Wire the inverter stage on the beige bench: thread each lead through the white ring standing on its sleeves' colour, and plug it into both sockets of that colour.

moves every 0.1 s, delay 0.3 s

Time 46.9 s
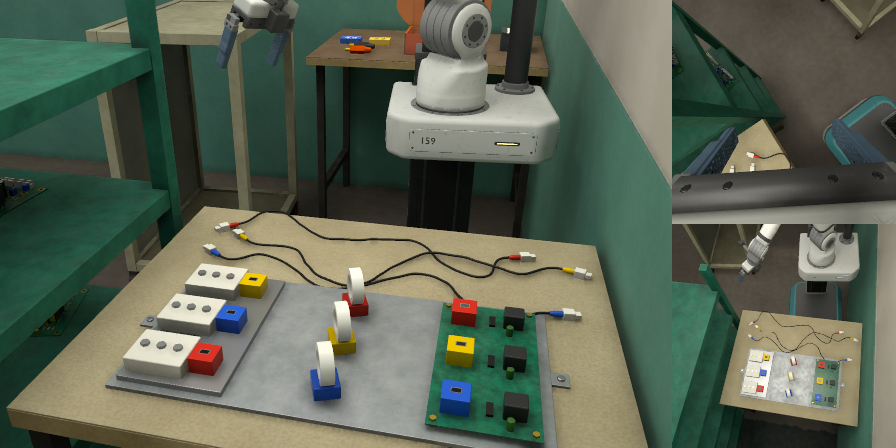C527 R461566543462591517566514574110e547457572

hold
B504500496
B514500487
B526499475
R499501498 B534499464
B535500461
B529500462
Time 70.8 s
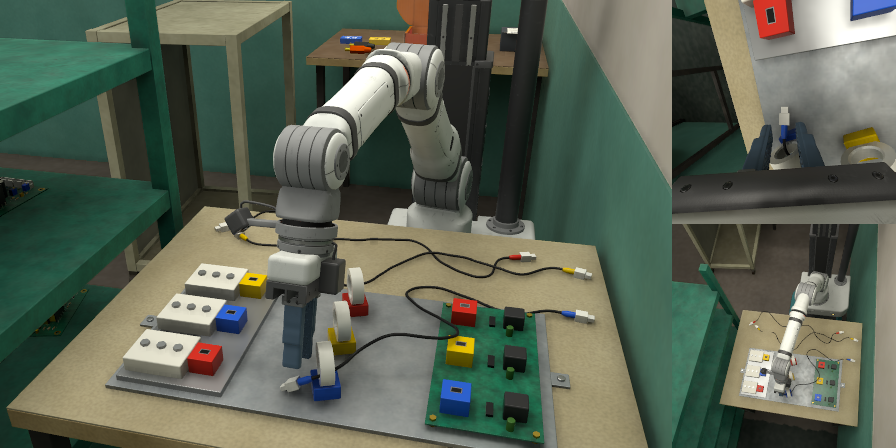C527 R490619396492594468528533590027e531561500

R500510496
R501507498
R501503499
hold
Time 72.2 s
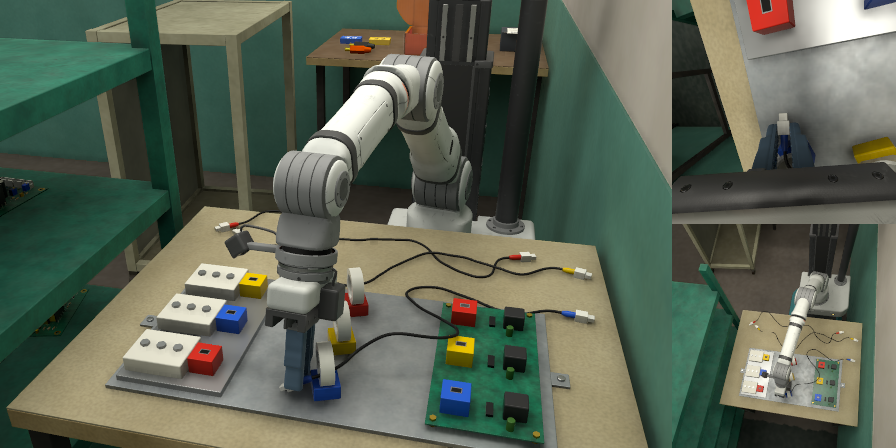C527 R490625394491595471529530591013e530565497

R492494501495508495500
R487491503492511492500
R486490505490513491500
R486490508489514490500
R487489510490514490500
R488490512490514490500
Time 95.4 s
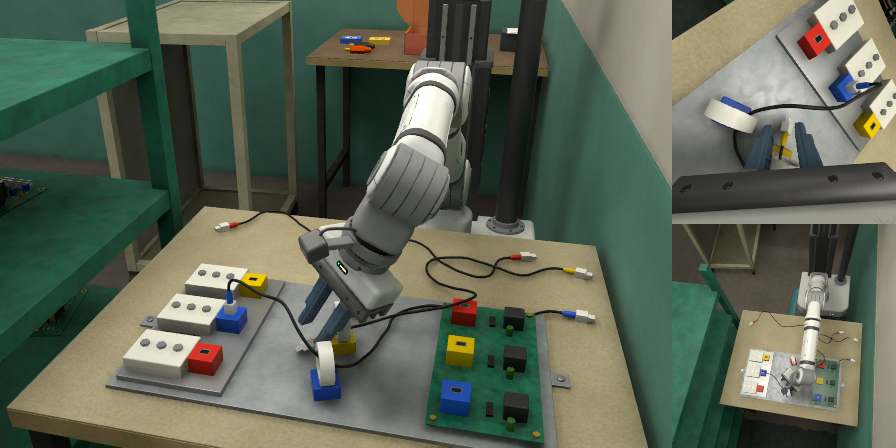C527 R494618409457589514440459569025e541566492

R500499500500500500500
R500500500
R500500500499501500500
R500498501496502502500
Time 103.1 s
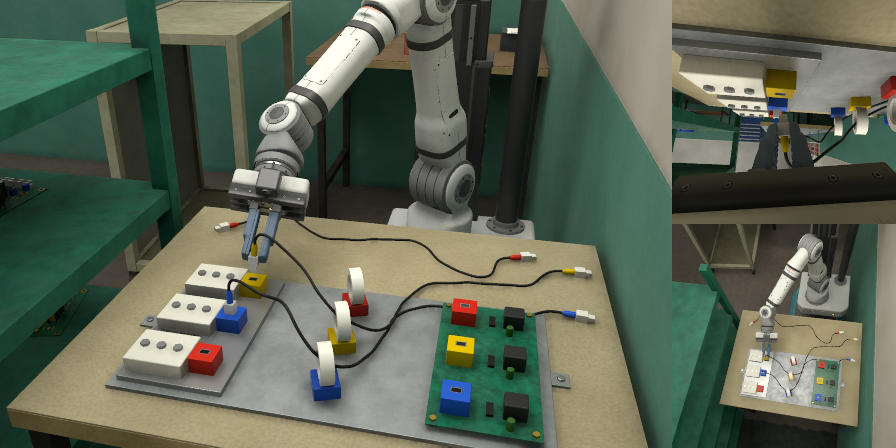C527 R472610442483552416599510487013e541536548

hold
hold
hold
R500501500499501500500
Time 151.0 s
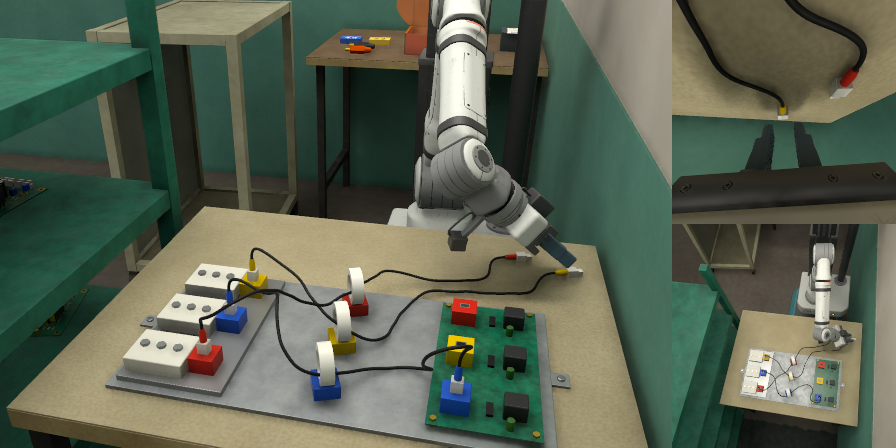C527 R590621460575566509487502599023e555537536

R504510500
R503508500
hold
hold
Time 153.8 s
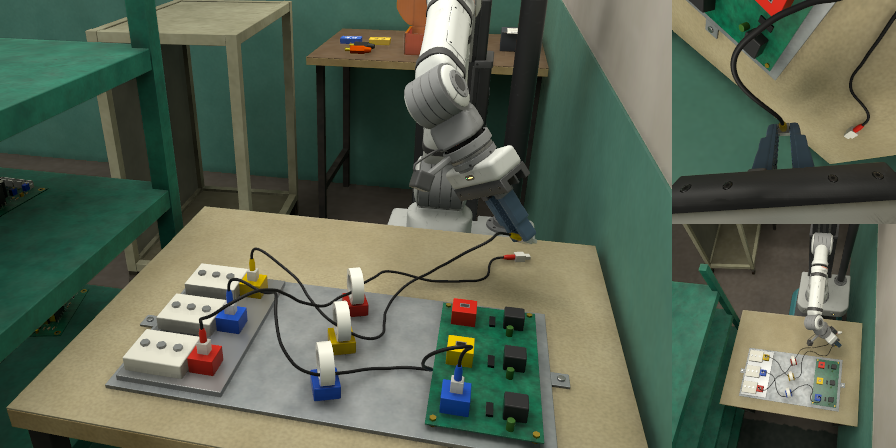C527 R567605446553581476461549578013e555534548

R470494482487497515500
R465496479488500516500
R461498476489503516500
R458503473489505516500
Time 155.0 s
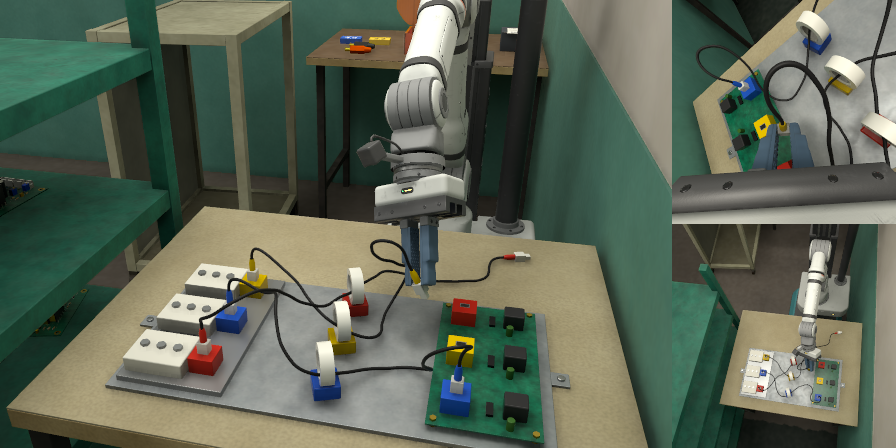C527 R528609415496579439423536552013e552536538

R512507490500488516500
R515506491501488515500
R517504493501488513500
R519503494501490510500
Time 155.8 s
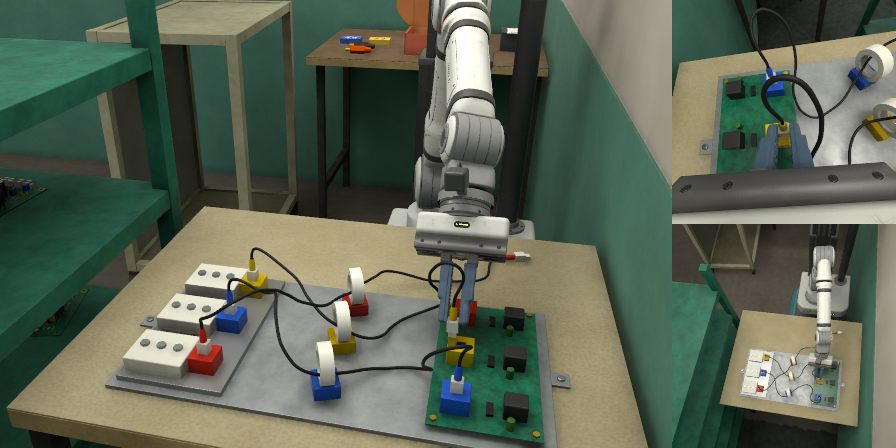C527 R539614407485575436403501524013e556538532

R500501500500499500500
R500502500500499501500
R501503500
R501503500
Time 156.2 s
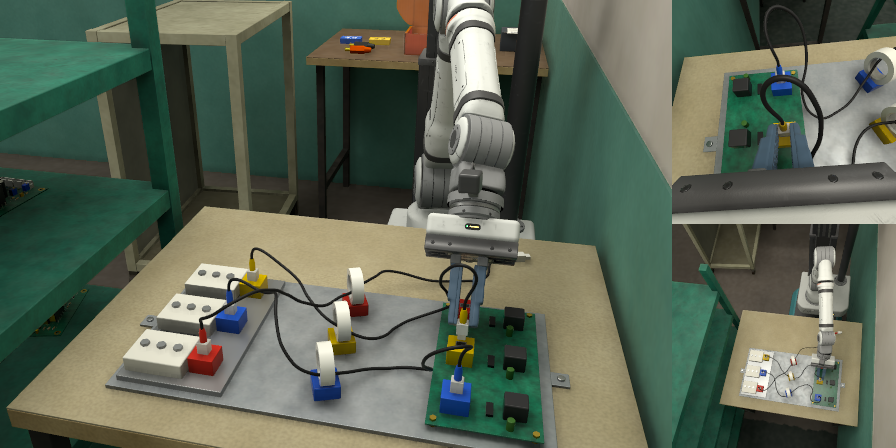C527 R540614407485575436403501524013e556538532

R500504500499499500500
R500505500
R500506500500500500500
R500509500
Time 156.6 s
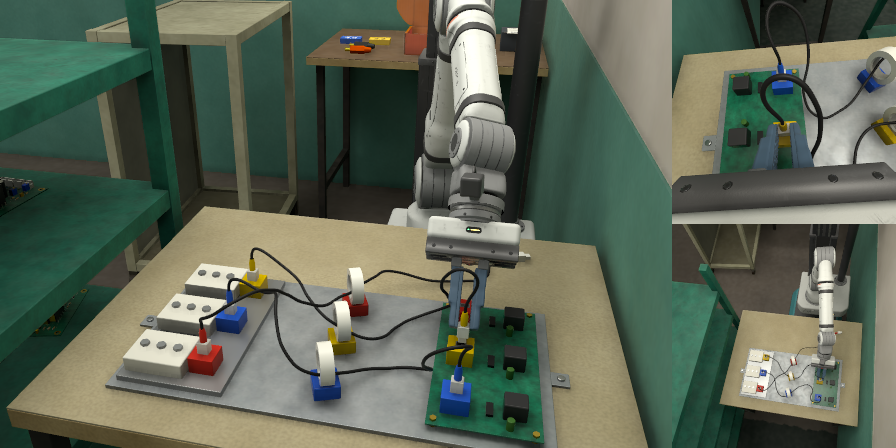C527 R540615407485575435403500523013e556538532

R500513499502500500500
R500517499504500499500
R500519498505500499500
R500521498505500499500
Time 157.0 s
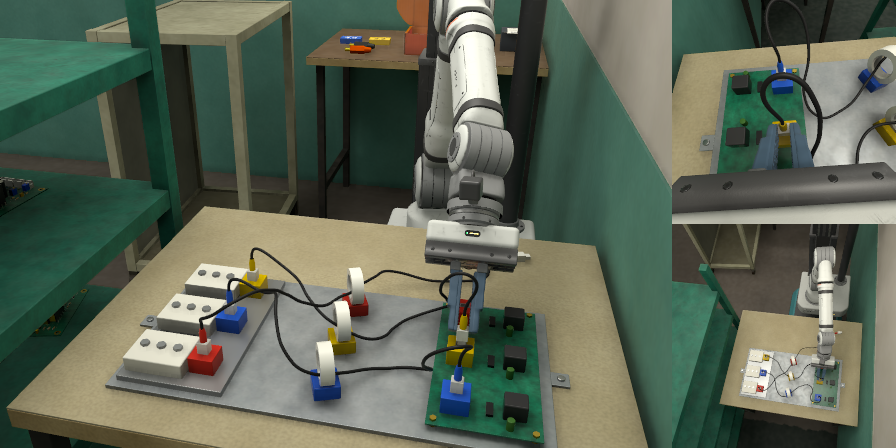C527 R540617407485573434403500522013e556538531

hold
hold
hold
R500512499503500499500
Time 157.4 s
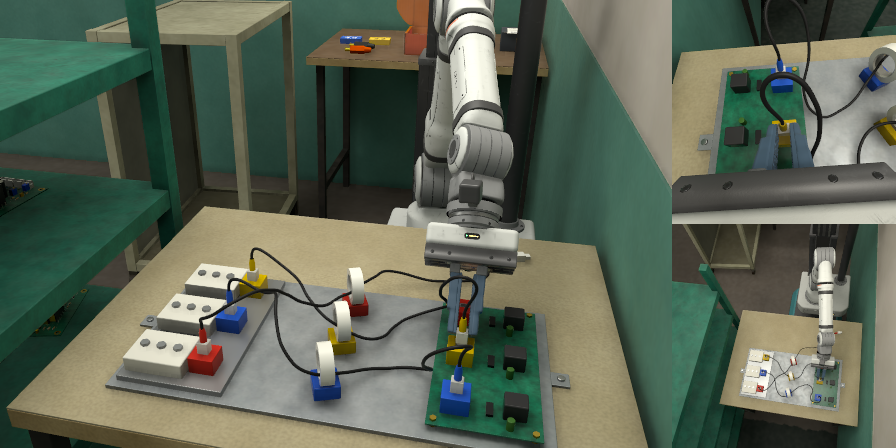C527 R540618406485574435403500522013e556539530

R500507499502500500500
R501502500501500500500
R501498500500500500500
R501497500499500500500
hold
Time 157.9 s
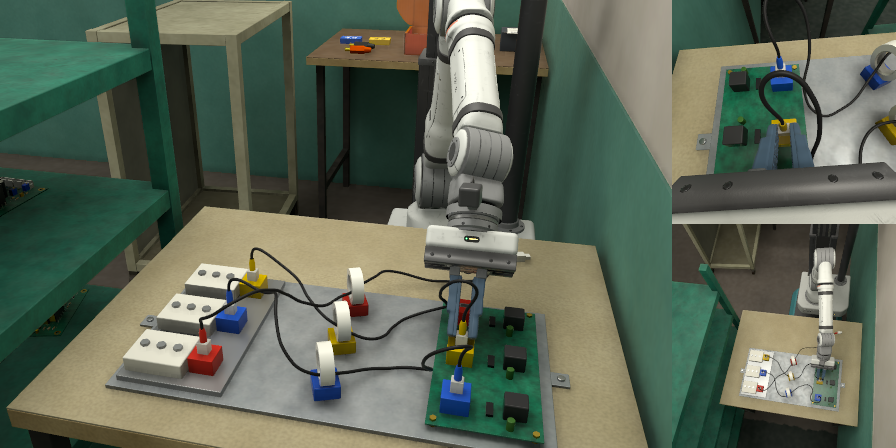C527 R540618406485575435403500522013e556539530

hold
R500499500500500500500
hold
hold
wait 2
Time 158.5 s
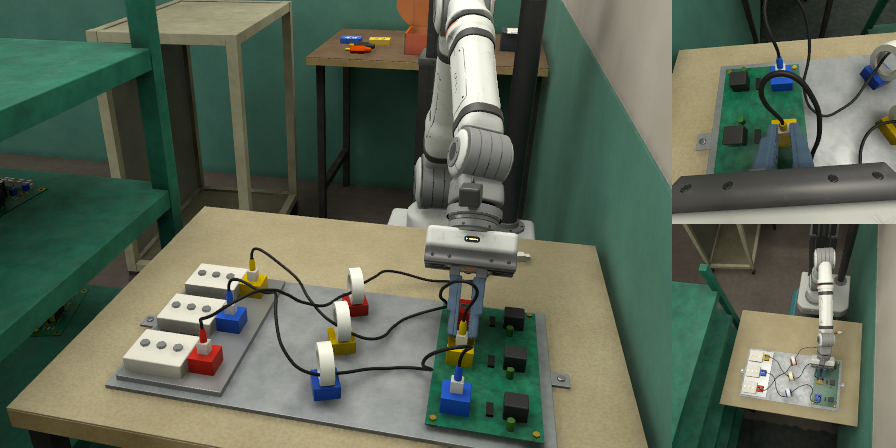C527 R540618406485575435403499522013e556539530

hold
hold
hold
R500500500500500500510
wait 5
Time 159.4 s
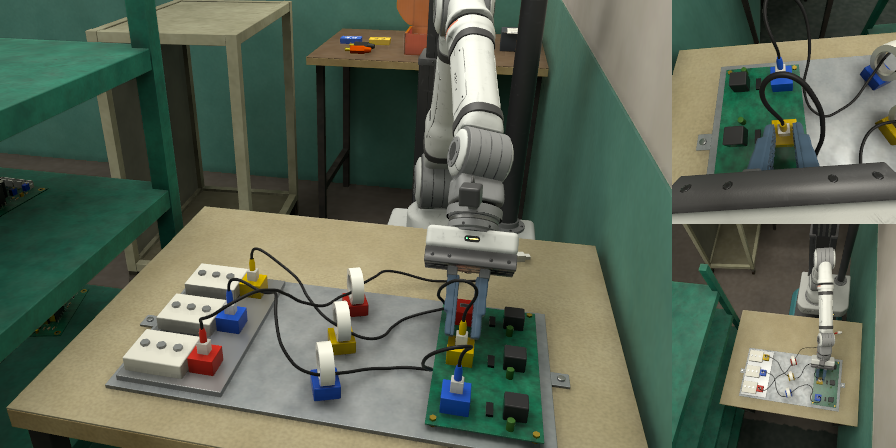C527 R540618406485575435403500522023e556539530

R502493506502503497500
R504487513505505493500
R506482519508507490500
R506483523511509487500
R507483525511510486500
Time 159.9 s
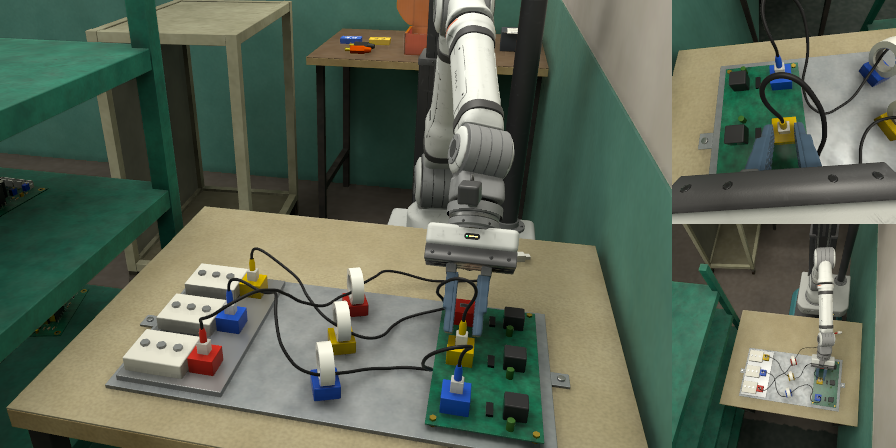C527 R540617408485576437403502525023e556538531

R508485527511510487500
R509487527512510487500
R509488528512510486500
R509489528512510486500
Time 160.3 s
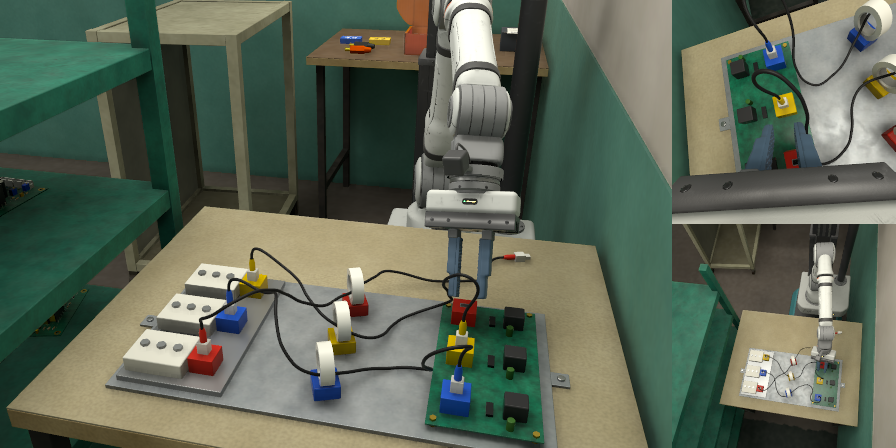C527 R543610417493586450409514538023e556537536

R510491529511510487500
R511492529511510487500
R511494529512510486500
R512495528512510486500
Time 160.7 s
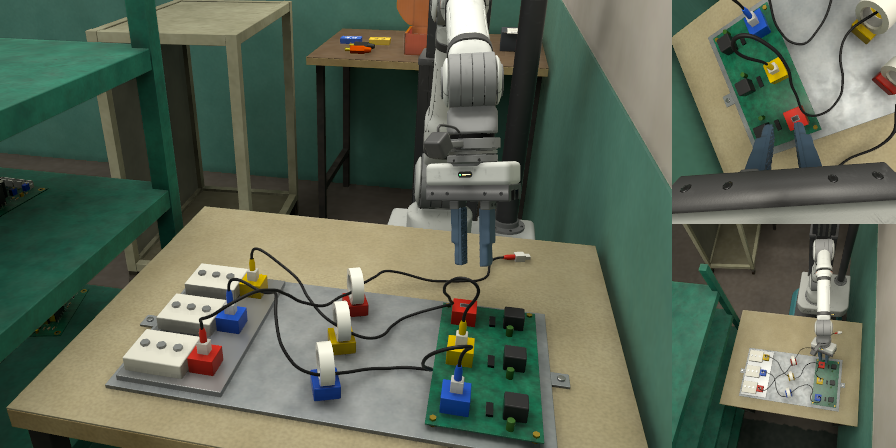C527 R548604431506594467421524556023e556535542

R513497528512510487500
R513499529511510487500
R513500529511510486500
R514502529512510486500
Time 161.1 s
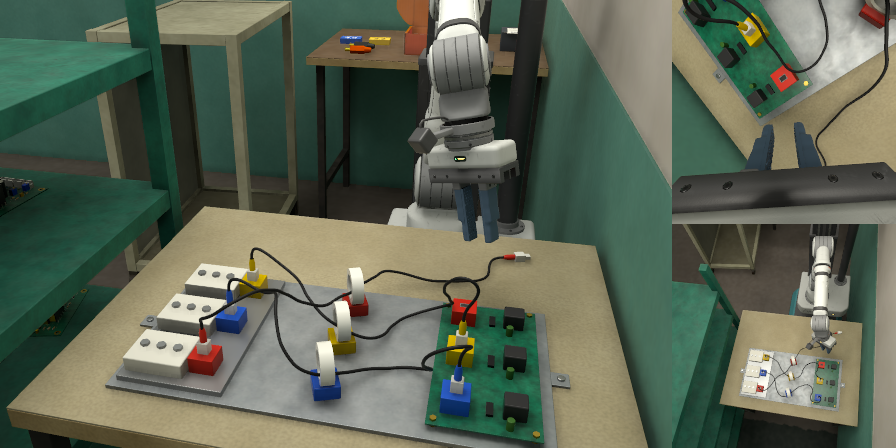C527 R552602441519596479433528569023e556535544

R515504528512509487500
R515506527511509487500
R515507526511510486500
R515510525512510486500
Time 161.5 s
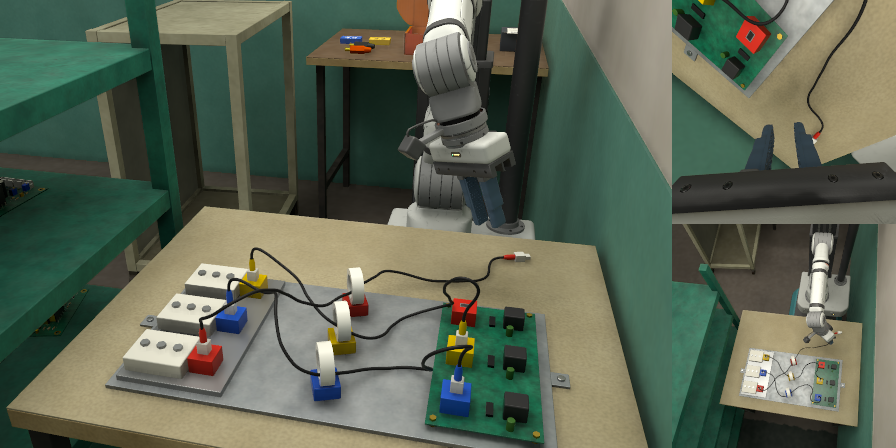C527 R557603453535593491450527582023e556534548

R516513523512510487500
R517516521511510487500
R516519519511510486500
R515522515511510486500
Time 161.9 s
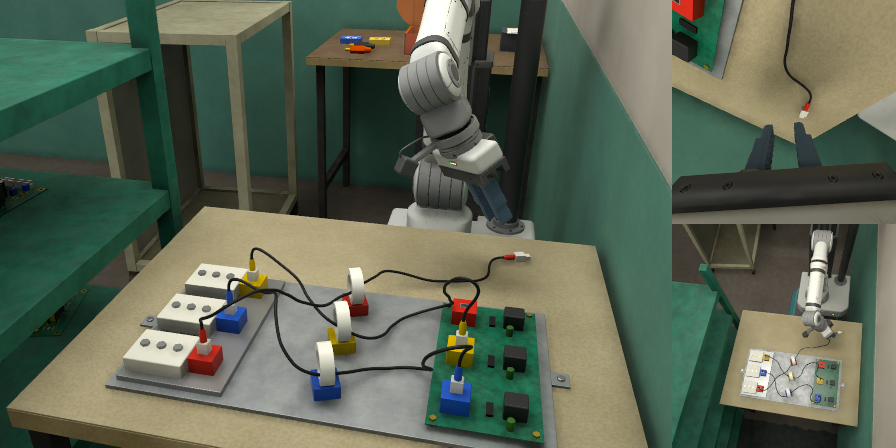C527 R564606464552586499467521592023e556533552

R514523511511509487500
R511522507510508489500
R508518504508507491500
R505510501504504495500
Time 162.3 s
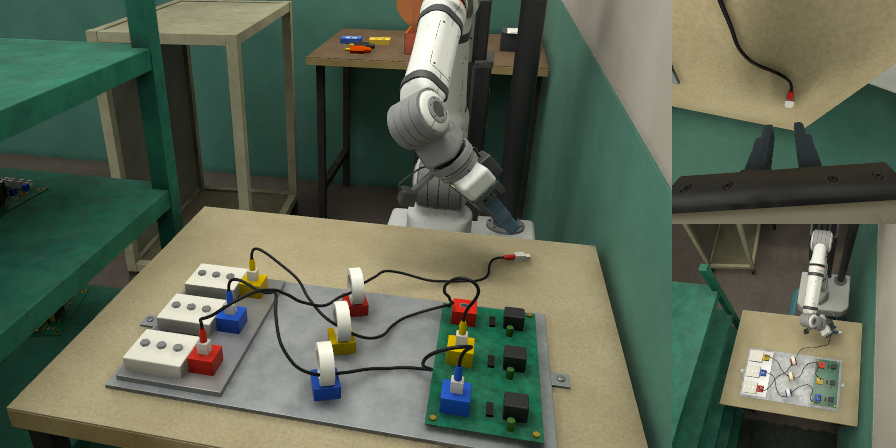C527 R571616471569572503486509599023e555534550

R502504500
hold
hold
R502504500502499500500
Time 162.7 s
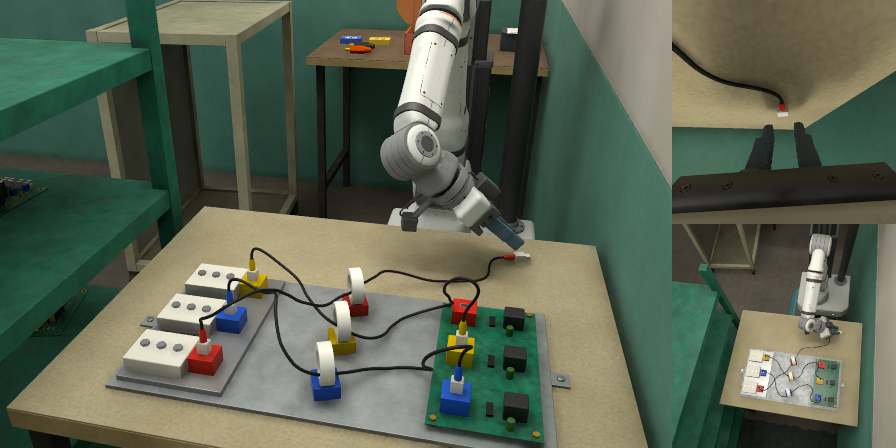C527 R574621472575566504493503600023e553534547

R504509500503499499500
R505513500
R504513501502500499500
R503510500
R502508500
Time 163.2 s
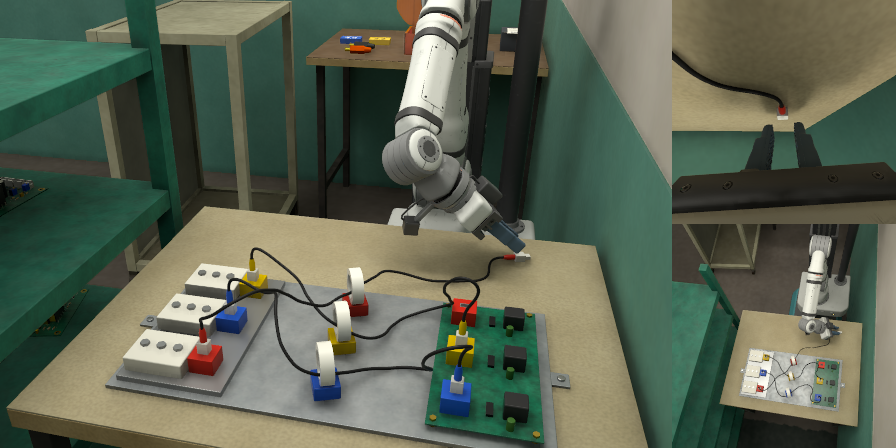C527 R574623472576565506492501600023e553535545

hold
hold
hold
R500500500500500500477
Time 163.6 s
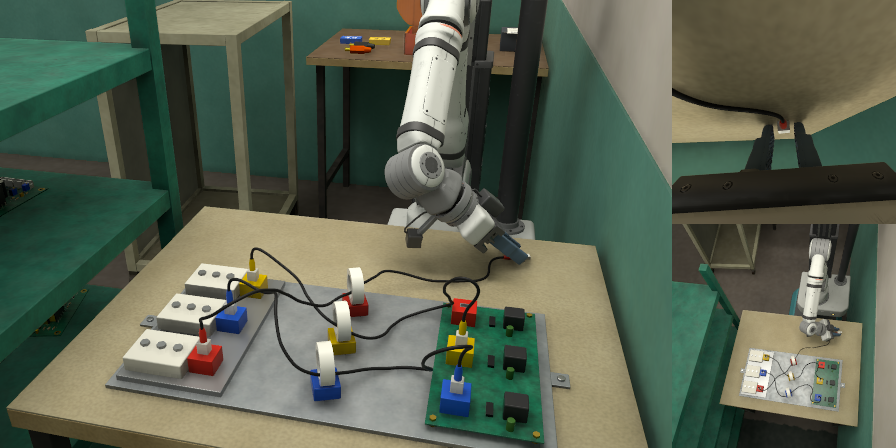C527 R576627472576564507492499600023e552535542

hold
hold
hold
hold
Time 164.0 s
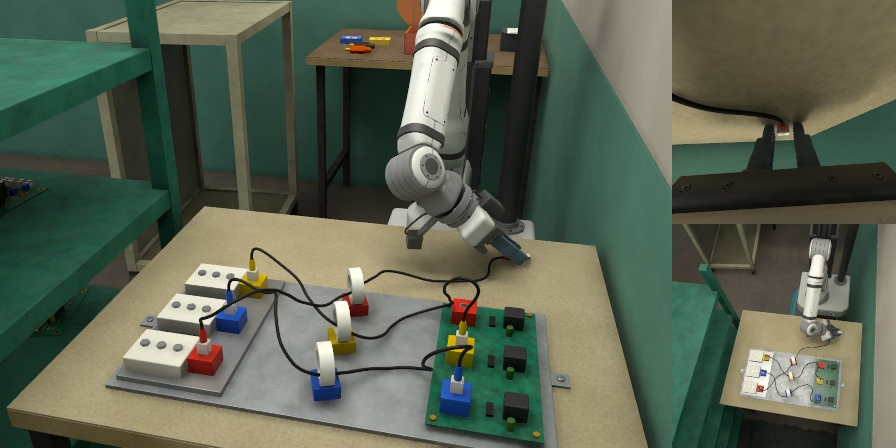C527 R576627472576564507492499600016e552535541

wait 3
R497492498496499502500
R494484496492498504500
R492479496488496505500
R491479495486495507500
R489480493485494508500
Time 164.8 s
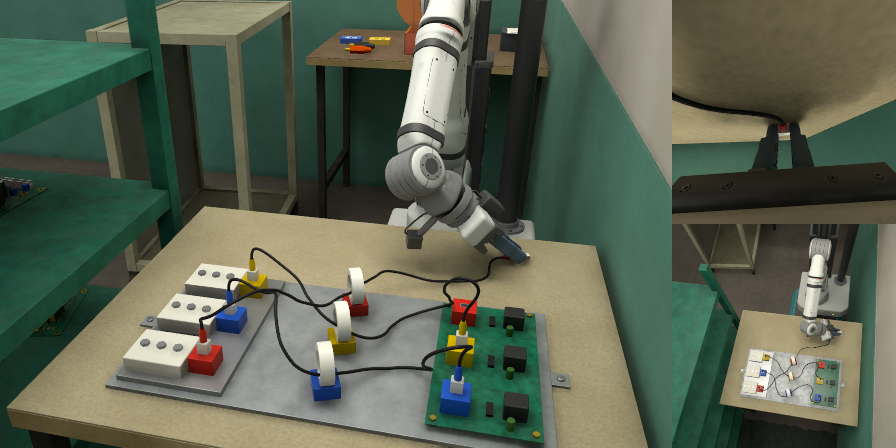C527 R575626472575566505491502600013e553535544

R488481492484494509500
R487484491484494510500
R486485491485494510500
R485487490485494511500
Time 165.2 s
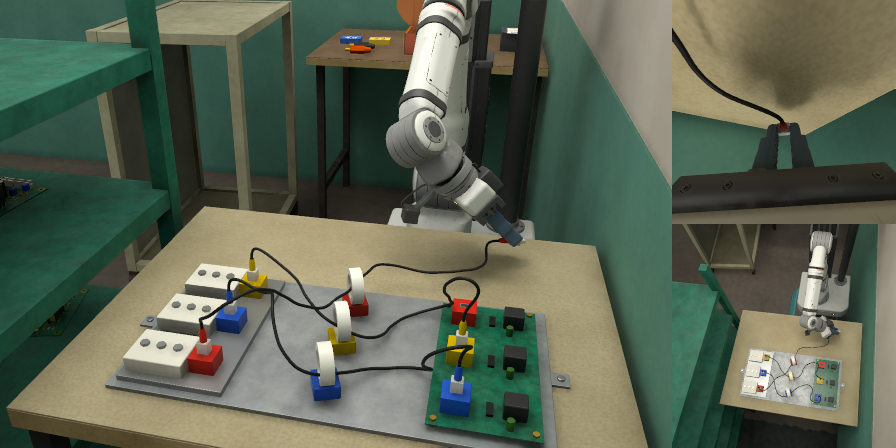C527 R571617470568573497482521596013e555533553

R483488489486493511500
R483489489486493512500
R482490488486494512500
R482492489487494513500
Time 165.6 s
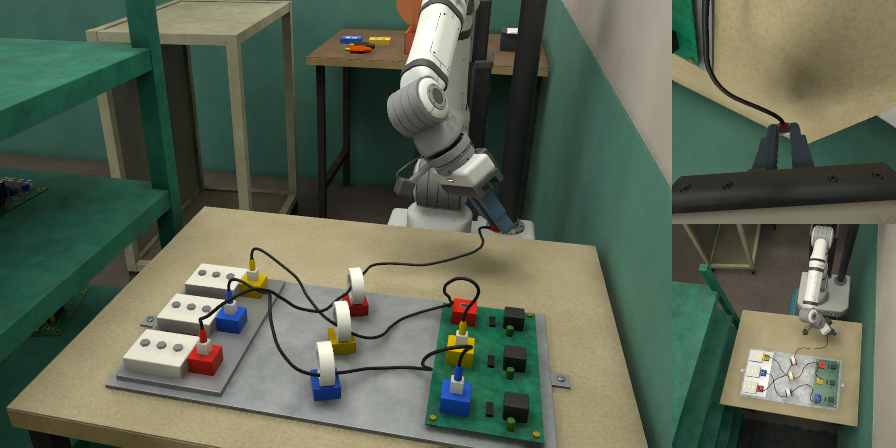C527 R566612466559580487471536589013e557533558

R481493489487494514500
R480494487488494514500
R479495486488495514500
R478498484489497515500
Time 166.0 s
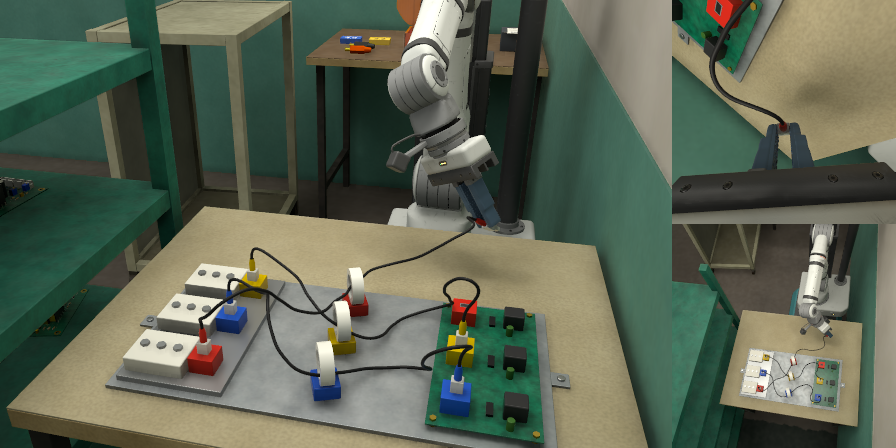C527 R558608461546585476456546577013e558533562

R477500483489499516500
R478501481489500516500
R479504479489499516500
R483506477490498517500
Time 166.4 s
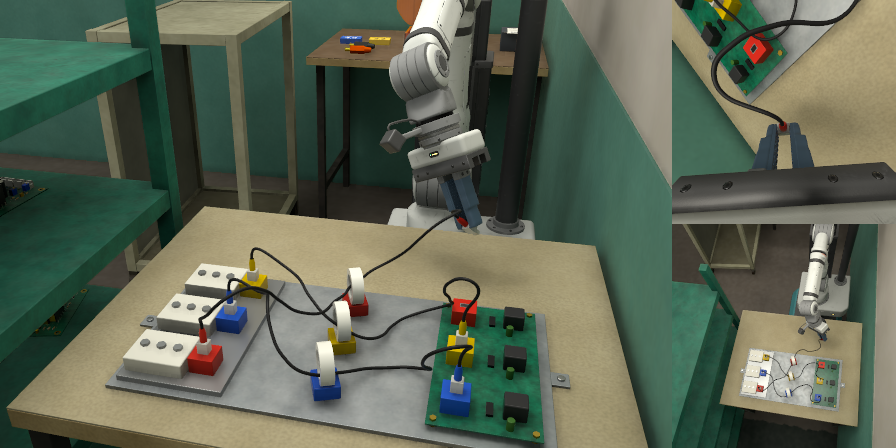C527 R550606456530588464441547566013e559533564

R487507476491497517500
R492508477492495517500
R496509479493492516500
R499508482495490516500
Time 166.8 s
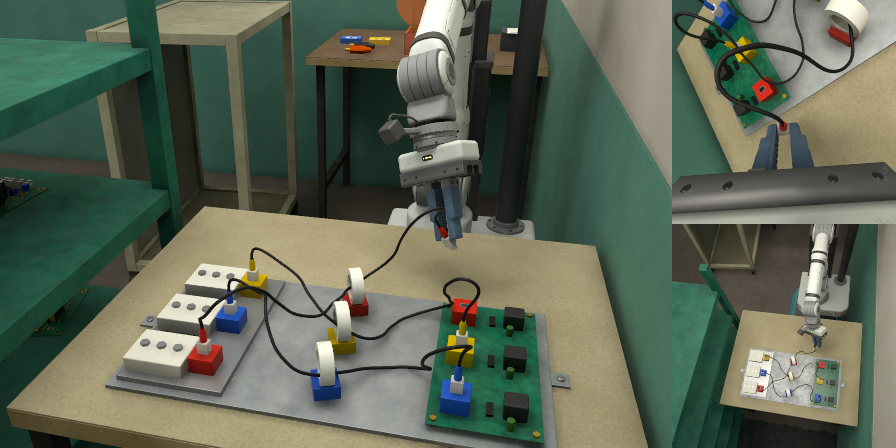C527 R541607447510586451430541558013e558533563

R501506484496490516500
R503505485497489516500
R505505487498489515500
R507504487498489514500
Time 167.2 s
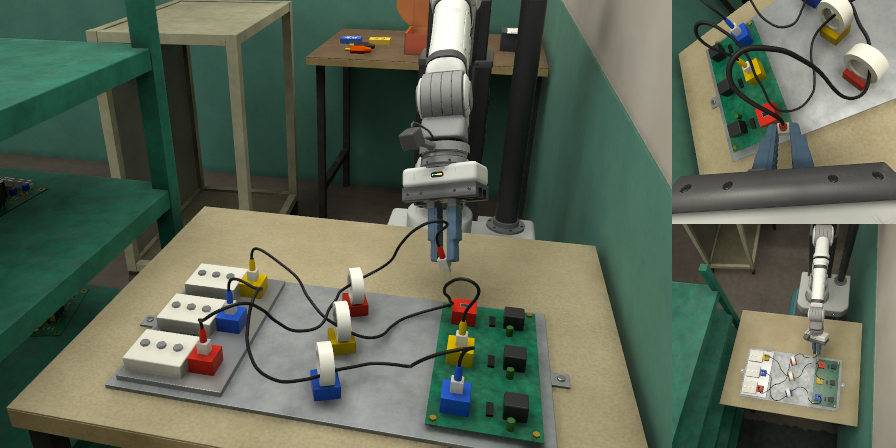C527 R539611438496582443416528546013e558533559

R509504487499490512500
R511504487499493509500
R510503487499495506500
R507501492
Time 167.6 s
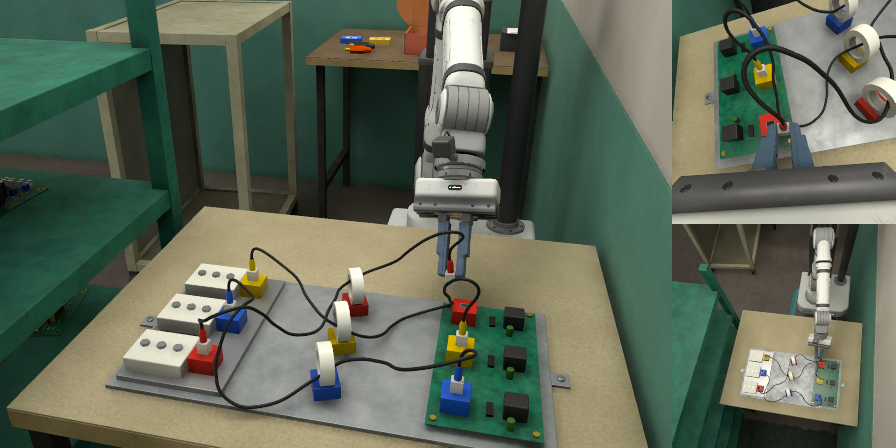C527 R541613432488578439405510531013e558533555

R502500497500499501500
hold
hold
R500501500500501500500
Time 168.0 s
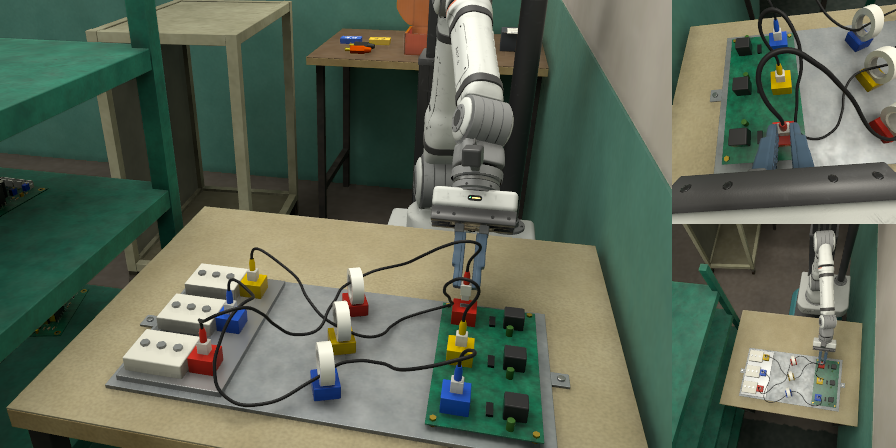C527 R545614427485576437403501523013e558534551

R500502500
R500504500
R499505500
R499506500
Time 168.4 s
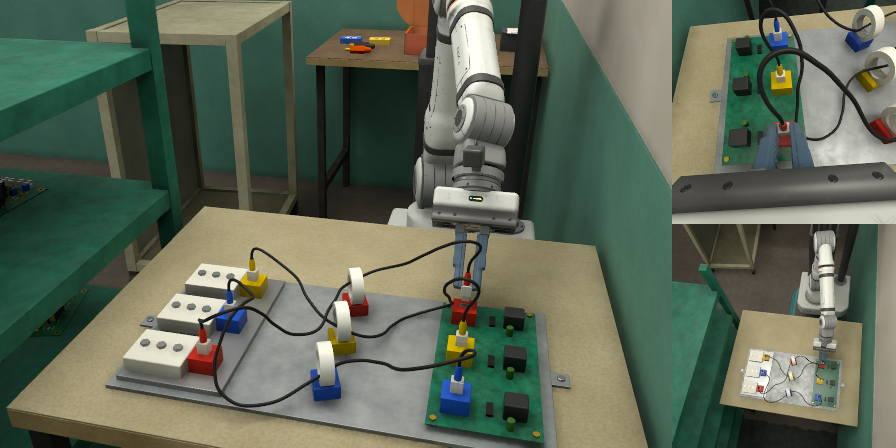C527 R545614427485576437403500524013e558534550

R500507500
R500509500501501500500
R500513499503501500500
R500516499504500499500
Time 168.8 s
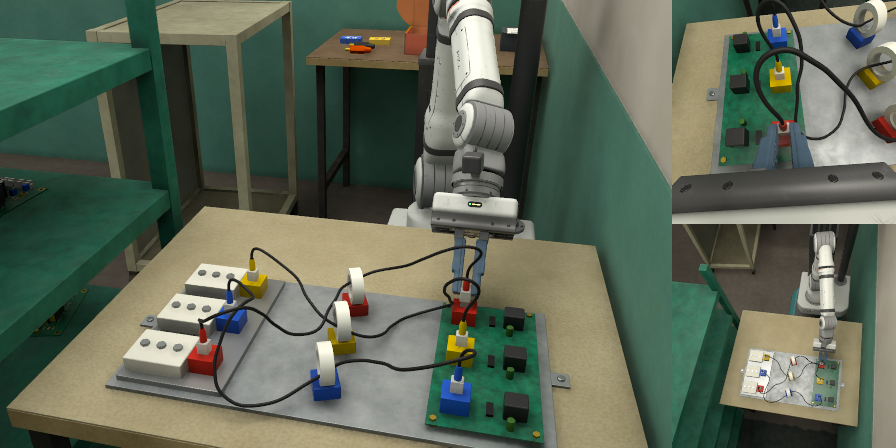C527 R545616427485576437403500524013e558534549

R499518498504500499500
R499518498504500499500
hold
hold
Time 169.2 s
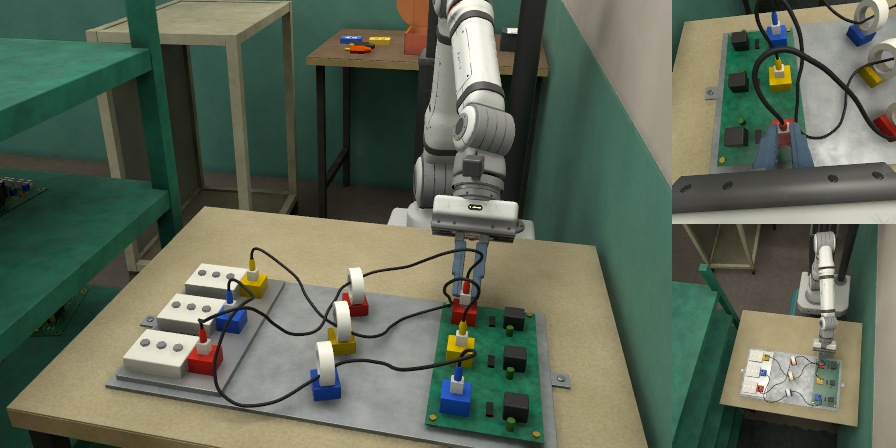C527 R545617427485576437403501524013e558534548

hold
R499509499502500500500
R500506499501500500500
R500502500
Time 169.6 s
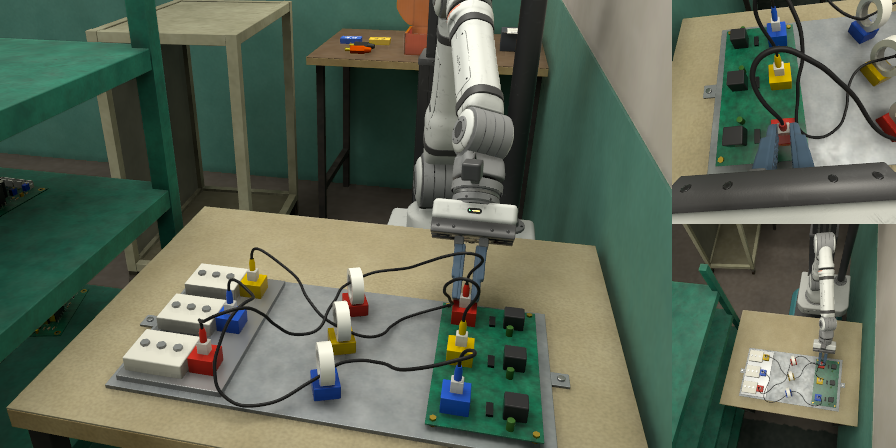C527 R545619427485577438403501524013e558534548

R500498500500500501500
hold
R500498500499500500500
hold
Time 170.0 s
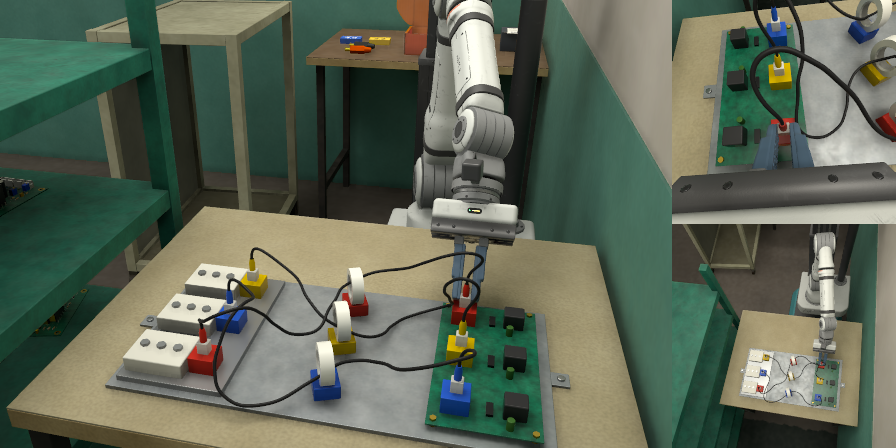C527 R545619427485577438403500524013e558534548

hold
R500500500500500500500
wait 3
R500500500500500500510
hold
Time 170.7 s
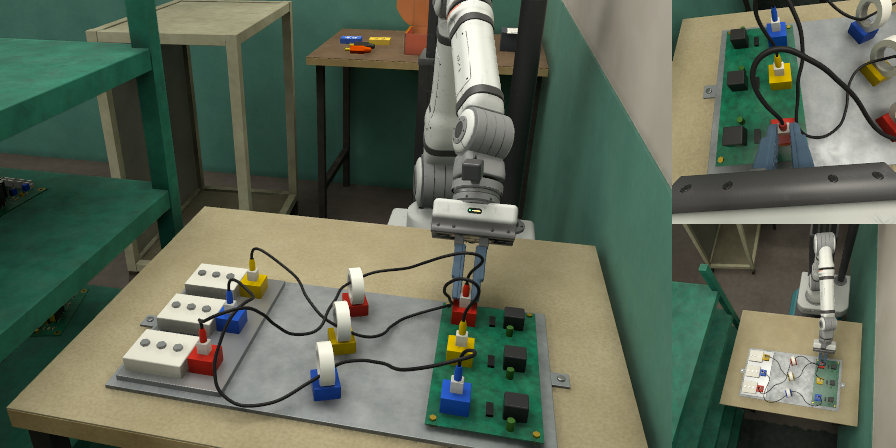C527 R545619427485577437403500524013e558534548

hold
hold
hold
hold
R501491506
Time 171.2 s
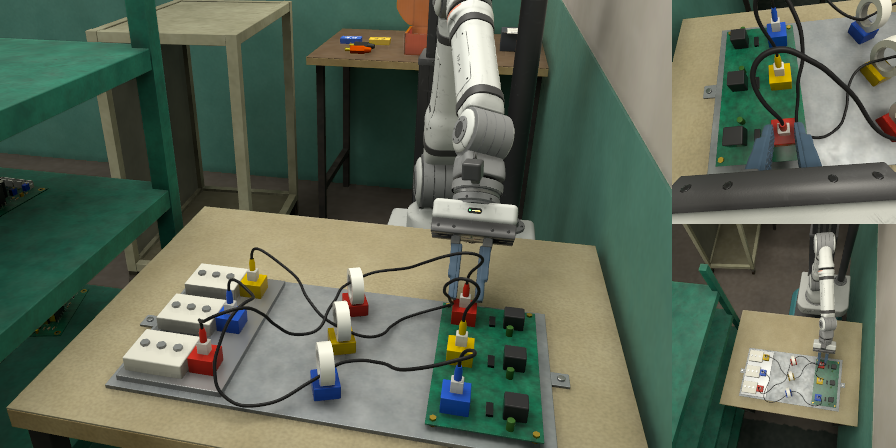C527 R545619427485577437403500524023e558534548

R503482513
R505475520
R506473521
R505469521
R505467519500500500517
R504466516
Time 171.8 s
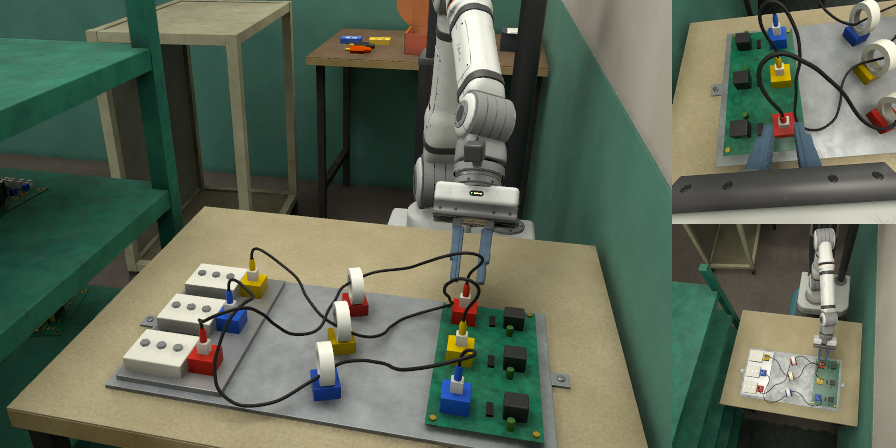C527 R546613432485576437403500524023e558533555

R503466513
R502469510
R502476507
R502486504
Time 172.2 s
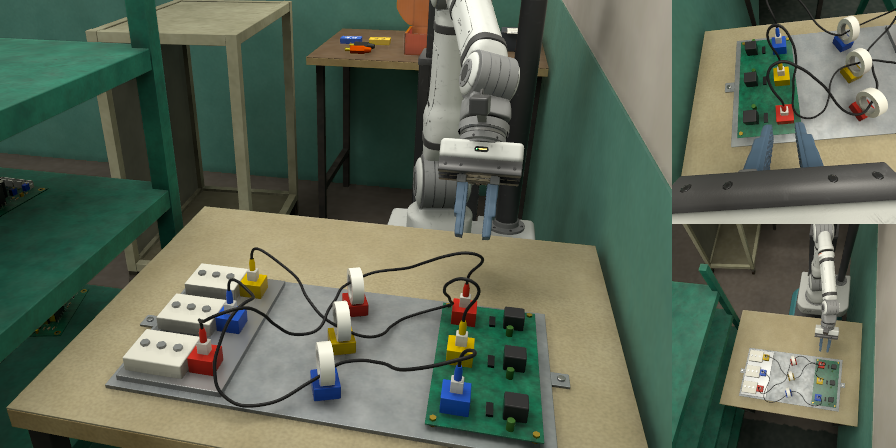C527 R548599440485576437403500524030e559533567

hold
hold
hold
hold
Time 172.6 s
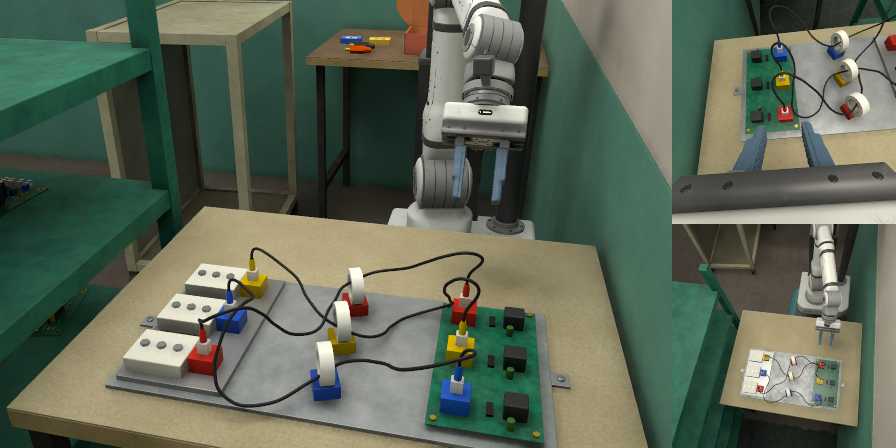C527 R549589443485576437403500524040e559533573

hold
hold
hold
hold
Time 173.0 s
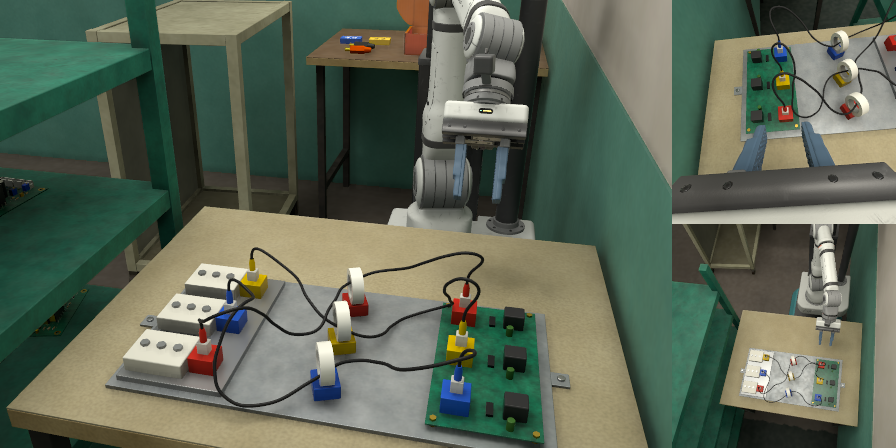C527 R549589443485576437403500524040e559533572

hold
hold
hold
hold
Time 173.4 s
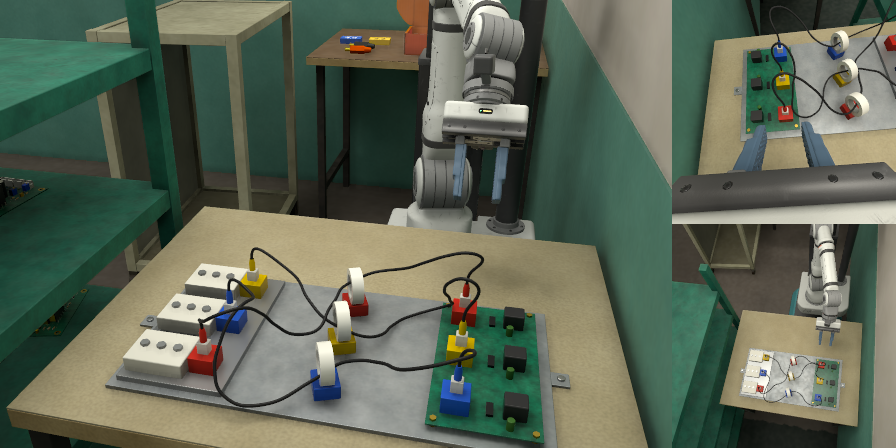C527 R549589443485576437403500524040e559533572

done
